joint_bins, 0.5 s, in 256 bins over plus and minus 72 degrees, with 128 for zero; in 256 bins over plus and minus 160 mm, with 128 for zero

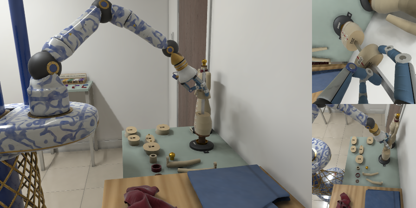R joints -44 48 -40 90 44 23 -14, 689 152 268, 55 -1 -84, 84 -1 55, 68, tips 0 28 101, 45 20 148, -44 20 148. Torso joints 590. Base. Camera 331 -967 533, 13 96 -26, 99 -14 -2

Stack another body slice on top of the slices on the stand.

136 137 141 129 139 113 117 96 128 128 128 128 128 128 128 128 128 129 128 128 128
